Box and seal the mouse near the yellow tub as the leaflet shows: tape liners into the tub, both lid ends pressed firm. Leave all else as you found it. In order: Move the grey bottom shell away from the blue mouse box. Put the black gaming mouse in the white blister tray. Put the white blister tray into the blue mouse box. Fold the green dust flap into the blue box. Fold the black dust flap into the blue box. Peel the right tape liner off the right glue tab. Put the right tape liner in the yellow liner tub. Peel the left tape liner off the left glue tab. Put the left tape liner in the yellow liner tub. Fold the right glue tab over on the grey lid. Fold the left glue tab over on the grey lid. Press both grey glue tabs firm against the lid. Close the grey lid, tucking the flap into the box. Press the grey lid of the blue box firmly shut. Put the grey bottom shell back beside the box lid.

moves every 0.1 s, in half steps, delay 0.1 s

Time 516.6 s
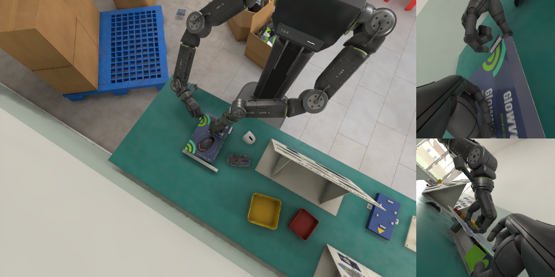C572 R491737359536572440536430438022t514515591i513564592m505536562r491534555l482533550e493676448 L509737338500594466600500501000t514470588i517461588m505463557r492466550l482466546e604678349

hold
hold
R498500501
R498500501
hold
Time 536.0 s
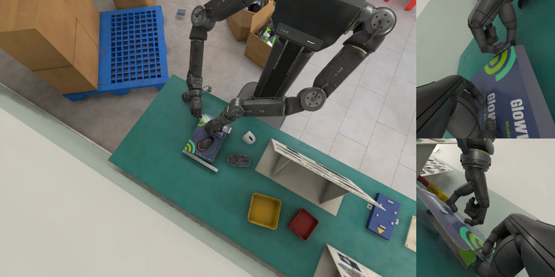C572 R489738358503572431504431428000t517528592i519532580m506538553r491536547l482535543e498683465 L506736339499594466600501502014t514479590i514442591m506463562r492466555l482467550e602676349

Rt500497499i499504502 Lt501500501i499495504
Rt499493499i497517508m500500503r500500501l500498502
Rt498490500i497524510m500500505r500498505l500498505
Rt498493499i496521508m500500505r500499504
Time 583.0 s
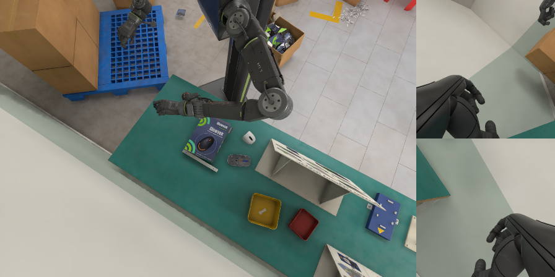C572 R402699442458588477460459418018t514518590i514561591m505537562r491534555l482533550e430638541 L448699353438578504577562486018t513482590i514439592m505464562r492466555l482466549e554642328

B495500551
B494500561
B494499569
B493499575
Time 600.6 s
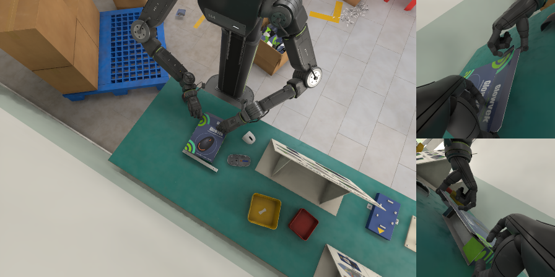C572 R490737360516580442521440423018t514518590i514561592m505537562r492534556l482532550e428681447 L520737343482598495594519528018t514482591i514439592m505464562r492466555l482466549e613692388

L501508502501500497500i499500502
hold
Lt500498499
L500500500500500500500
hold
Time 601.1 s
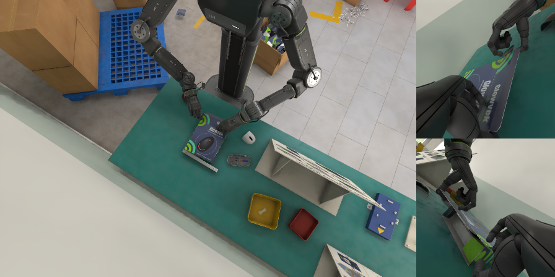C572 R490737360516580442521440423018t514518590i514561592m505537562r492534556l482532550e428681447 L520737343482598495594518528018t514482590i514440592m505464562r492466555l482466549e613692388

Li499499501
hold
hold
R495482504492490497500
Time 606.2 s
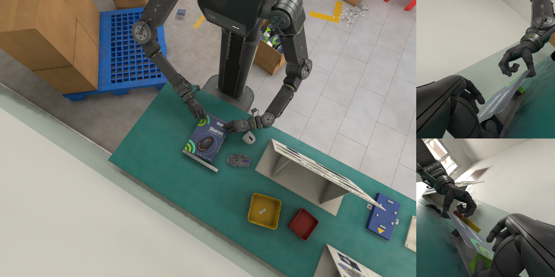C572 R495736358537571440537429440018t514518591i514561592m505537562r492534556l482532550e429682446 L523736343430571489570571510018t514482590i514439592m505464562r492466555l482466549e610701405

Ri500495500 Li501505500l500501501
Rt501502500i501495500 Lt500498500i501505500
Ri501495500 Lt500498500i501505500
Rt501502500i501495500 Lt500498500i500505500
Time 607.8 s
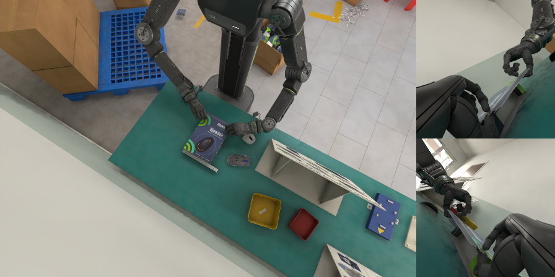C572 R496736357533571437532429437000t515528590i516544590m505537558r492534552l483533547e432685448 L523736339429570494570571506000t515473591i517458589m505464558r492466552l483467547e609700400

Rt501510495i501494498r500500498l500500498 L500498500499500498500t501488493i501504499r500500498l500500498
Lm500500497r500500498
Rm500500498r500500498l500501498 L500500500
Lt500488493m500499498r500499498l500499499
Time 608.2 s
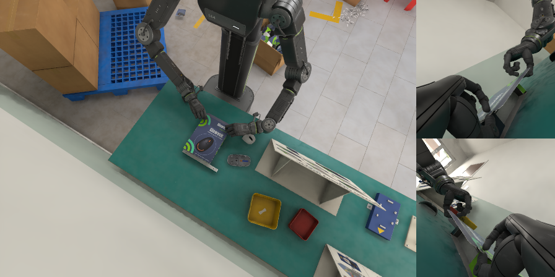C572 R496736357533571437532429437000t515528590i516544590m506537555r492534550l482533545e432686448 L523736339429570495570571506000t516473591i518458589m505464554r492467549l482467545e608700399

hold
Rt501510494m500501499r499501499l500501499
R502500499501502502500t500505497i500497499 Lt500494497i499503499
R501500497504508503500t500500501i500499500m500500501r500500501l500500501 L496500502t501500500i500501500m500501500r500501501l500501500
R503498496508512503500t500499500i500501500m500499501r501499501l500499501e511520515 L494500501t500501500i500499500
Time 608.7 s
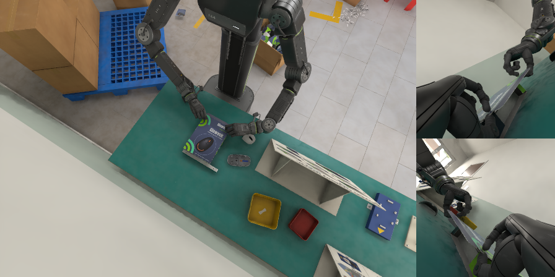C572 R496736357532571437532429437001t515527591i516544590m506538553r491535548l482534543e432686449 L523736339429570495570571506001t516474592i518458589m505463553r492466548l482466544e608700399

R505498496511514504500t500499500i500502501 L489502501t500501499i501498500
R505496497511514504500t500498499i499504501 L489502501t500502499i501497500
R506496499511514504500t500498499i499504500e505500493 L489502501499500498500i501496501m500500501l500500501
R504498500511516504500t499492500i498511500m500500503r500500502l500500501 L496502500t498507500i499486502m500500505r500500503l500500502
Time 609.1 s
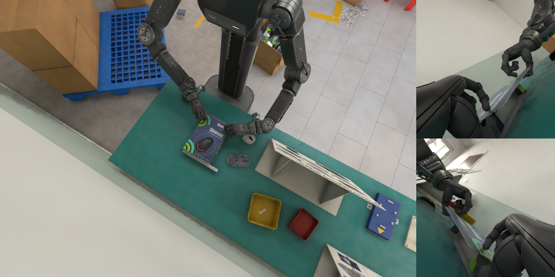C572 R497736356527574439529433431004t515525591i516546590m506537554r492534549l482533544e433688450 L521736339429571495570571505003t517476591i519456589m505464553r492467549l482467544e607701399

R504498500511516504500t499489500i499513501m500500505r499500503l500500503 L505502496t498508500i497480502m500500506l501501503
R504500498509516505500t499492500i499510501m500500505r499499503l500499503 L516498492t498504500i496486502m500500505l501500504
R504498498509514505500t499500500i499505501m500500505r500500502l501499502 L525486488i496495500m500499504r500500502
R505498497511514504500t500503500r500500502l501499502 L525468488i497501500l500500502
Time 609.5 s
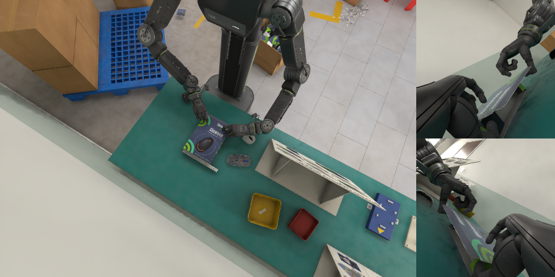C572 R497736355519579441523438425021t514514591i514559591m506536559r492533552l482533547e434687447 L522737338430571494571570505020t514483591i516438592m505464560r492467552l482468548e608700398

R505498497511514504500 L520446491m500500502r500500502e534476484
R504498498518512505500r500500502l500500501 L515434504m500500501l500500501
R504500498528508509500 L515432526500502500500
R501500497538504511500t500501500l500501501 L517442549r500499501
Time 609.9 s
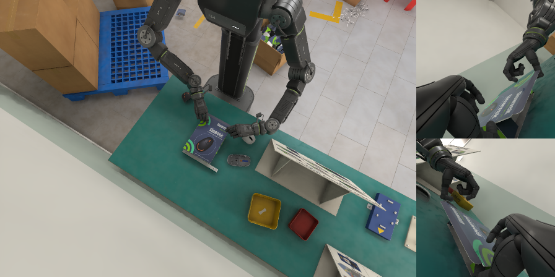C572 R498737355513583445518444420018t514517591i514560591m506536562r492533554l482532549e434686444 L525730336430571494571570505019t514483591i514439591m505464562r492467554l482468549e612697397

R501502497545500512500r500501501 L520450566
R502502499547500511500 L517464563
R502502499549500510500e509416421 L512478543
R500502500539500508500
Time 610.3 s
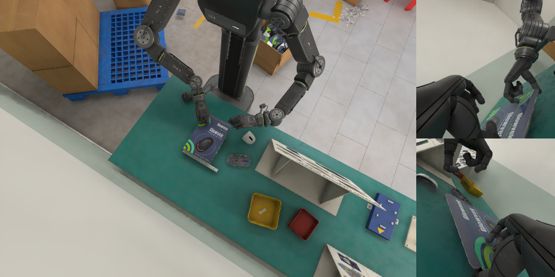C572 R498738354507594465520465409018t514518591i514560591m506536562r492534555l482533550e434676433 L529721345430571495571570505019t514482591i514439591m505463562r492466555l482467550e621692402

R498502501527500505500
hold
L498500501
R499504503t500501499i500500502
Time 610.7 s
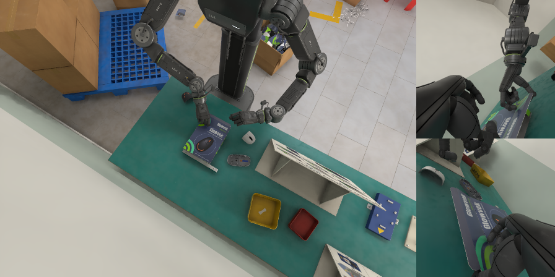C572 R498737355504598482521482404018t514517591i514561590m506536562r492534556l482533550e435667425 L529720347430571495571570505019t514482591i514439591m505463562r492466555l482467550e622692404

hold
Lt500499500
Ri499500503 Lt511495502i500493503m500500505r500500501
Lt530479500i500476507m499491527r499500516l500501503
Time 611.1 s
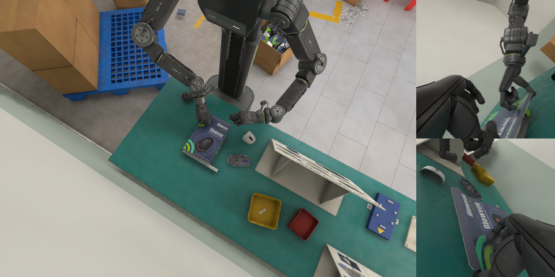C572 R498737355504598483521482404018t514518590i514561590m506536562r492534556l482533550e435666425 L529720347430571495571570505018t515482591i514439592m505463562r492466555l482467550e622692404

Lt540462490i504455500m498455542r497481539l497494525
Lt530451478i506455490m499418523r494438539l489464537
Ri500500503 Lt505450471i507471487m500420494r494416510l482436520
Lt491466477i505489492r496435487l487438496
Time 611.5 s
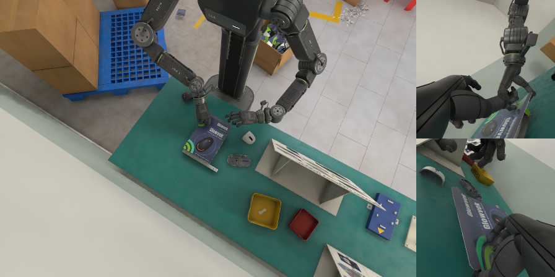C572 R498737355504598483521482404018t514518590i514561591m506536562r492534556l482533550e435666425 L529720347430571495571570505028t557447584i517395594m503419607r489445597l479460577e622692404

Lt489484490i503493493m500485487l496468487
Lt493495499i502495495m500496495r500491491l501491492
Rt501501500 L500500504500498500500t496498501l501496496
L498512519502486495500t497499500l500496496
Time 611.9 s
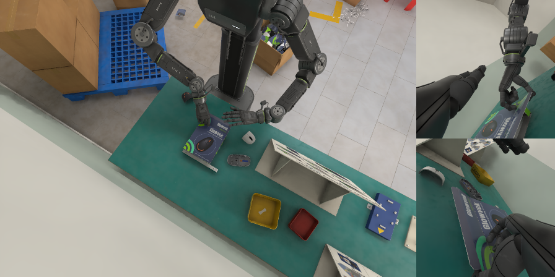C572 R498737355504598482521482404018t514518590i514560591m506536562r492534556l482533550e435666425 L529720347430571495571570505025t550414562i522380582m504372587r485380584l466401576e622692404

L495522536503474492500
L495532549505464487500t498499500l500499499e530484552
Rt500501499i499501503 L495532554505460487500e531478547
L495532554505458487500e535470527
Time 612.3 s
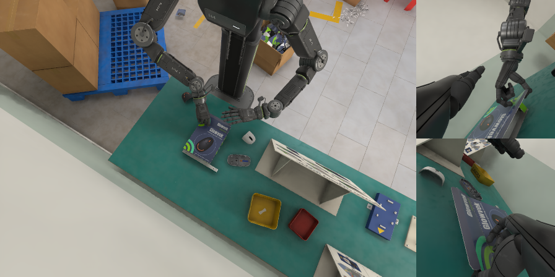C572 R498737355504598482521482404018t514518591i514560591m506536562r492534556l482533550e435666425 L529723351434574488573567514025t547413562i523379581m504371586r485378582l466397572e624691410

Ri499501502 L491532555503460488500t501500500
L488530554504460489500e540438430
L492532553504460489500e526446415
L498540547505458487500e505478445
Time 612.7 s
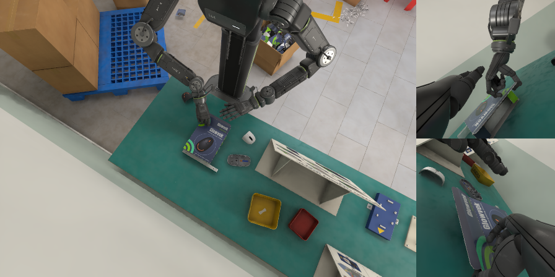C572 R498737355504598482521482404018t514518590i514561592m506536562r492534556l482533550e435666425 L527729360444579476572561533025t547413562i523379581m504371586r485378582l467397572e631684409

L498548543504460485500t499500500e486518493
L493552528503472488500
L489552510503484492500
L490538498
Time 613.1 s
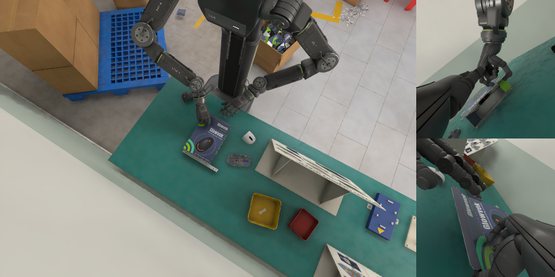C572 R498737355504598482521482404018t514518590i514561591m506536562r492534556l482533550e435666425 L527737367456583466566555551025t548413562i523379581m504371586r485378582l467397572e630684404

hold
hold
Lt501500500
Ri499502502
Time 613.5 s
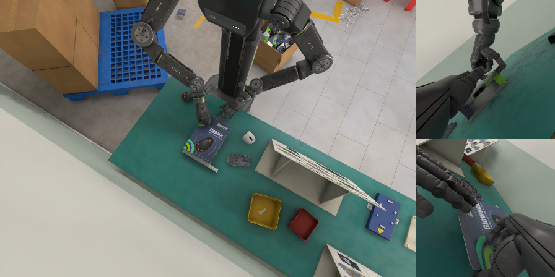C572 R498737355504598482521482404018t514518590i514561591m506536562r492534556l482533550e435666425 L526741366458584466565554553025t546413562i523379581m504371586r485378582l467397572e627687406

Lt500499500
L501504502t499500500
L503512505
Ri499501503 L506522508
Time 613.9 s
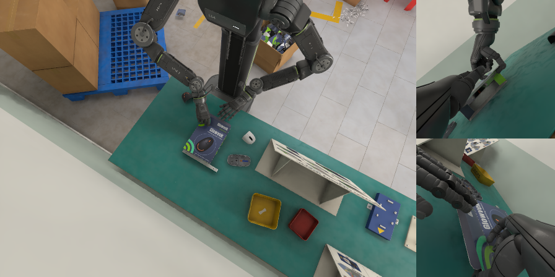C572 R498737355504598483521482404018t514518590i514561591m506536562r492534556l482533550e435666425 L526742366458584466566554553025t548413562i523379581m504371586r485378582l467397572e627688406

L508526512t494498500
L505528511500498500500t499499500
L504530509t496498500
L502528504t502501500
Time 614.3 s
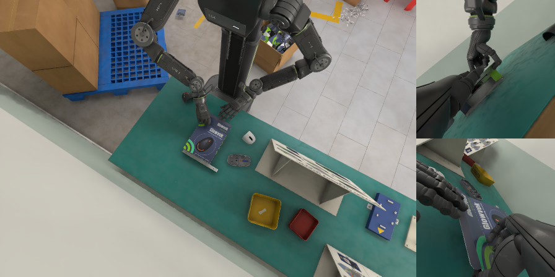C572 R498737355504598482521482404018t514518590i514561592m506536562r492534556l482533550e435666425 L527746368458584466565554553024t545412562i523379581m504371586r485378582l467397572e626690410

L498528496t499500500
L495520494t501501500r500501501
L495512494t501500500
Lm500501502
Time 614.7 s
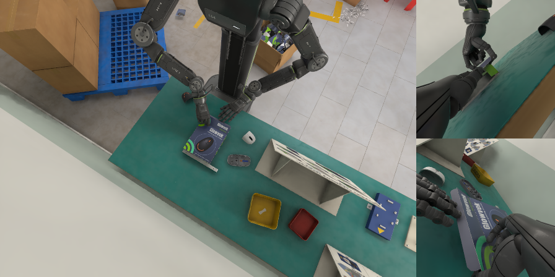C572 R498737355504598482521482404018t514518591i514561592m506536562r492534556l482533550e435667425 L527750367458584466565554553025t545412562i523379581m504370584r485378581l467397572e625691411

Ri499502502 L499502498t501500500
hold
Lt501500500
hold
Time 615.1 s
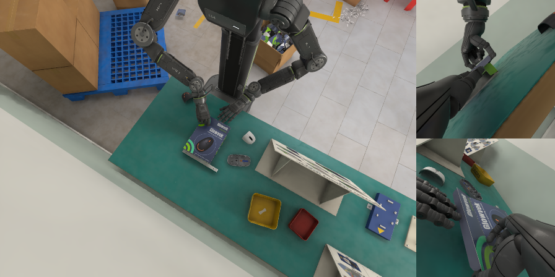C572 R498737355504598482521482404018t514518590i514561591m506536562r492534556l482533550e435667425 L526751367458584466565554553025t547413562i523379581m504370585r485379582l467397572e624692411

Lt501500500
R501500502500500500500 Lt499500500
Lt499500500
hold
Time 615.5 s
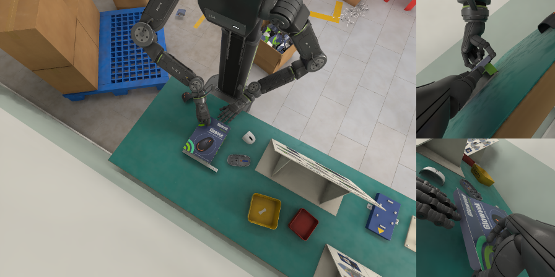C572 R498737355504598482521482404018t514518590i514561592m506536562r492534556l482533550e435667425 L526751367458584466565554553025t547413562i523379581m504371586r485379582l467397572e624692411

Lm499501500
R501498502 Lm499501500
Lm499501500
Ri500500501 Lm500499498
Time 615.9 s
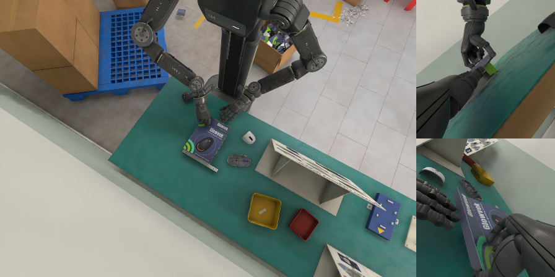C572 R498737355504598482521482404018t514518590i513562593m506536562r492534556l482533550e435666425 L526751367458584466565554553024t547413562i523379581m503373588r485379582l467397572e624692411

Lm500499497
Lm500498496
R499504503490500498500t500494501i499506500 Lm500497495
R496508506476500496500t499488502i499513501 Lm500497494
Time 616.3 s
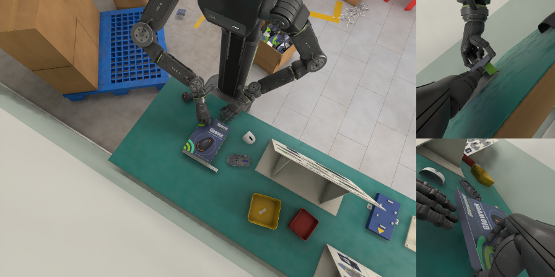C572 R498737355504598482521482404019t514518590i513562593m506536562r492534556l482533550e435666425 L526751367458584466565554553024t547413562i523379581m503374589r485379582l467397572e624692411

R493510508463500493500t498481509i499519508 Lm500496493
R492508511455500490500t499485512i500515511 Lm500496493
R484506517458500491500t500493509i501507508
R474504524466500494500 Lm500499499
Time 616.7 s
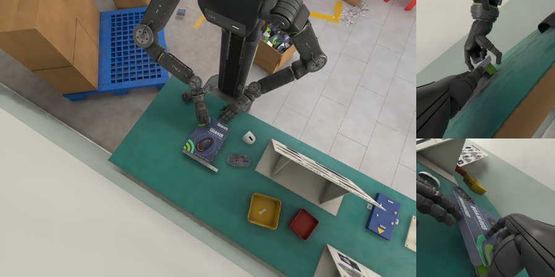C572 R497738355508593464520463409049t512499601i512584603m506536562r492534556l482533550e433675433 L526751367458584466565554553026t547413562i523379581m504369582r485379582l467397572e624692411

R469486524480502496500t500500501i500497501e476516551 Lm500500502
R469464519497502499500 Lm500501502
R484446508509502500500t500499500 Lm500503504
R499438494520504504500
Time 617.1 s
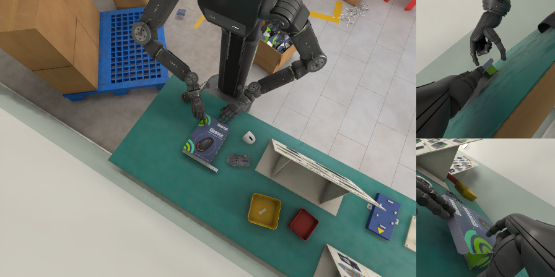C572 R493735358510589455519454413048t512498604i513581605m506536562r492534556l482533550e430680442 L526751367459584466565554553026t547413562i523379581m504369583r485379582l467397572e624692411

R522444476524506504500
R540456463525510506500e528442416
R552468451524512504500e547452409
R556472446524512504500
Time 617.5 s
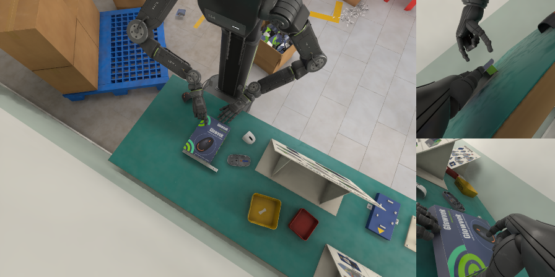C572 R496727354506594466516466407048t513498604i513581605m506536562r492534556l482533550e429670433 L526751367459584466565554553025t547413562i523379581m504371585r485379582l467397572e624692411

R555482449521512503500
R553490457514510502500
R543506469
R534520479498504501500
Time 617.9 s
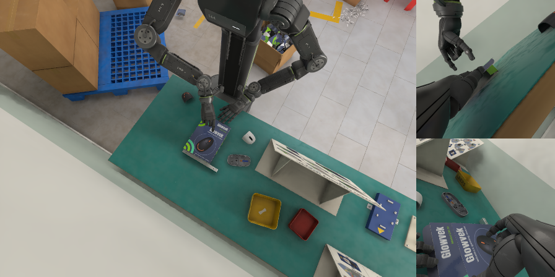C572 R505724346503597477510477403048t513498604i513581605m506536562r492534556l482533550e439665420 L526751367459584466565554553025t547413562i523379581m504371585r485379582l467397572e624692411

R522524490496502500500 L499498503
R512516497
hold
hold
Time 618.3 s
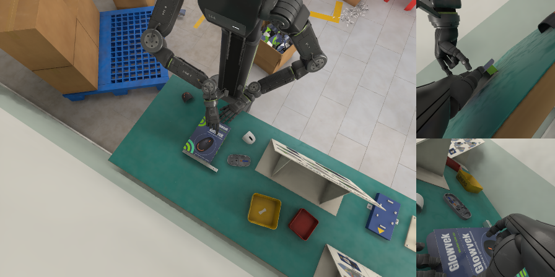C572 R509728343502597476509476403048t513498604i513581605m506536562r492534556l482533550e445668418 L526751367459584466565554553025t547413562i523379581m504371585r485379582l467397572e624692411

hold
R480488514503500501500t500502498i500497496e480484505 L498480501
R459480526t500506493i500491489e460474515 L498462501
R443480538497498499500t500511487i500489487 L498448501
R442488545488494497500t501511489i501490491 L496448502
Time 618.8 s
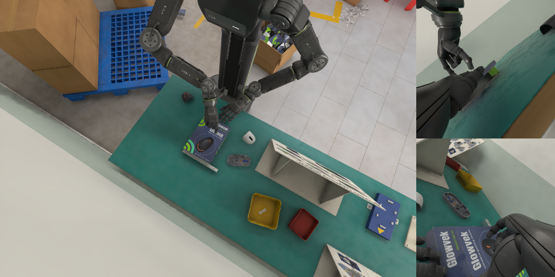C572 R506726345502597476509476403042t513501601i513575600m506536562r492534556l482533550e442667419 L526748366459584466565554553025t547413562i523379581m504371585r485379582l467397572e625691409

R445498551476490496500t500510494i501490497 L496462502
R448506554466488494500t500504498i500496499
R452512556459488493500t500505500i500496500e447552603 L499492503
R455518555456488492500i500498500
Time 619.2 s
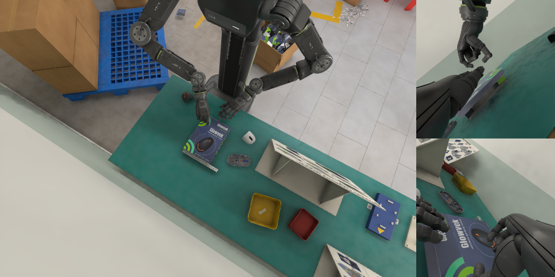C572 R497725352505594466513466407023t513514591i513563592m506536562r492534556l482533550e432669429 L526742366459584466565554553025t547413562i523379581m504371585r485379582l467397572e627688406

R464526546455488493500
R474538534455490493500t500502500
R486550522455494493500t500499499i500498499e532590589
R498558514455498493500t501503499i501495499m500500499r500500499l500500499e551588569
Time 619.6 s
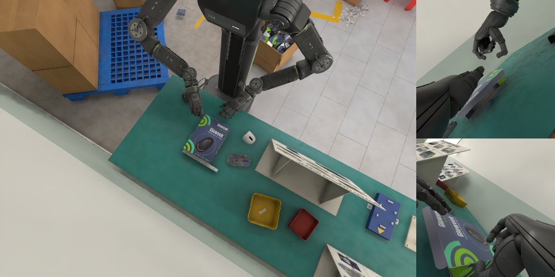C572 R491728359512582444516443420019t513517591i514561591m506536562r492534556l482533550e427680447 L526741366459584466565554553025t547413562i523379581m504371585r485379582l467397572e627688406

R513552505462500494500t501500500i500499500m500500501r499500500l500500501e556572538
R525538497471500494500t501501500i500502501l500500501e552552511
R523520493e536530496
R513508496492500497500
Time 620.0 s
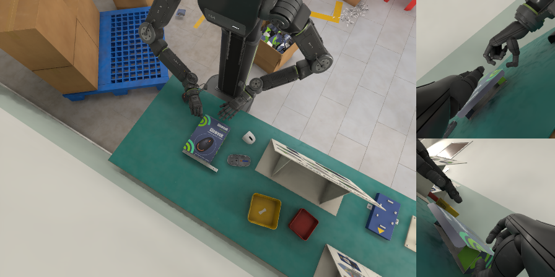C572 R492736359515567427514426434017t514518590i514559591m506536562r491534555l482533550e435692455 L526741366459584466565554553025t547413562i523379581m504371585r485379582l467397572e627688406

hold
hold
hold
R511498495
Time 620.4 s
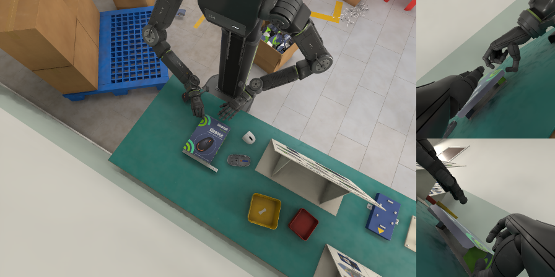C572 R493737358516564425513423437017t514518590i514561592m506536563r491534556l482533551e437694455 L526741366459584466565554553025t547413562i523379581m504371585r485379582l467397572e627688406

R519498489
R524498484507500501500
R520498486515500504500
R515496489525500506500
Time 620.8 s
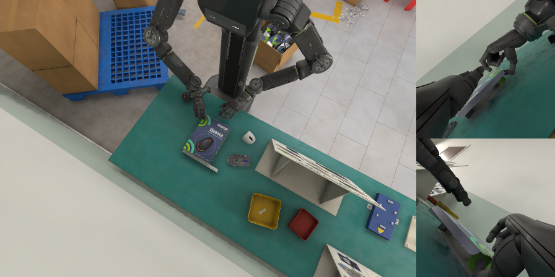C572 R496737356516566426514425436017t514518590i514561592m506536563r491534556l482533551e439694453 L526742366459584466565554553025t547413562i523379581m504371585r485379582l467397572e627688406

R508496494535500508500
R505496496539500508500
R504498498542498509500
R504498498542498509500
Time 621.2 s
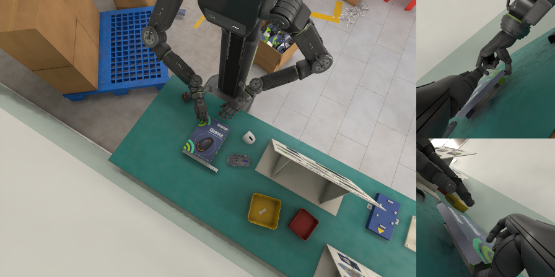C572 R497737355512581442517441421017t514518590i514561592m506536563r491534556l482533551e436690447 L526741366459584466565554553025t547413562i523379581m504371585r485379582l467397572e627688406

R501498497545498510500
R501498497545500510500
R501498497545500510500
R502500499545500510500e501422424
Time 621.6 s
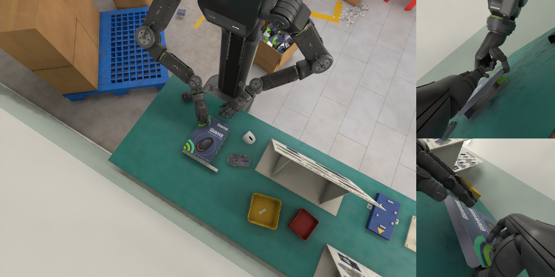C572 R497738355508592461520460410017t514518590i514561592m506536563r491534556l482533551e434682439 L526742366459584466565554553025t547413562i523379581m504371585r485379582l467397572e627688406

R502500499542500509500
R500500500531500505500t499500500
hold
R501504502507500501500
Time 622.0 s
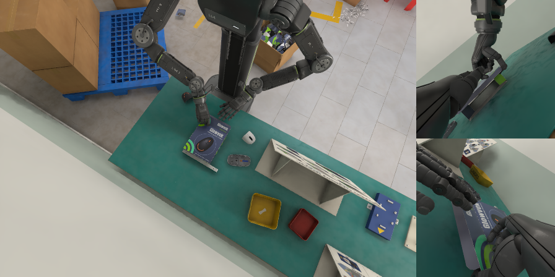C572 R498738355504598481521481404018t514518591i514561590m506536563r491534556l482533551e434670428 L526741366458584466565554553025t547413562i523379581m504371585r485379582l467397572e627687406

R501504502
Ri499500502
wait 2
Ri499500503 L503516507
L508532512
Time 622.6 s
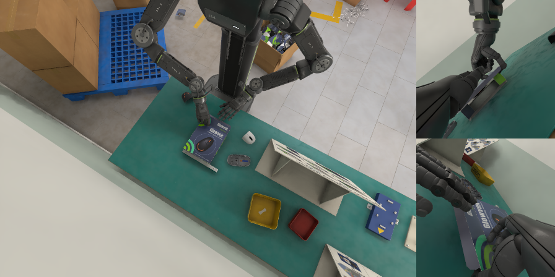C572 R498737355504598482521482404018t514518591i514561590m506536563r491534556l482533551e435669426 L526741366459584466565554553025t547413562i523379581m504371585r485379582l467397572e627687406

L509542514
L507540510
L503534505
L499528498
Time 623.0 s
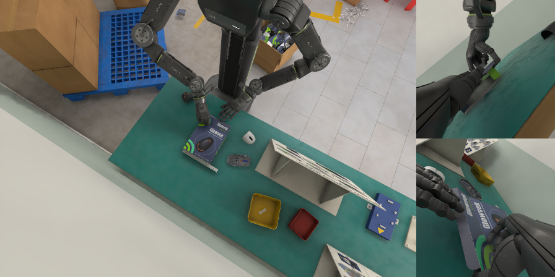C572 R498737355504598482521482404018t514518591i514561591m506536563r491534556l482533551e435669426 L527747368458584466565554553025t547413562i523379581m504371585r485379582l467397572e626690410

L495520494
L493514490
Rt499501499 L494506492
L497502495m500501501
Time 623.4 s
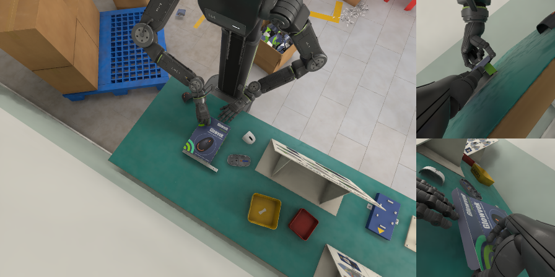C572 R498737355504598482521482404018t514518591i514561591m506536563r491534556l482533551e435669426 L526751367458584466565554553025t547413562i523379581m504371585r485379582l467397572e624692411

hold
Ri499501503
Lm500501502
hold
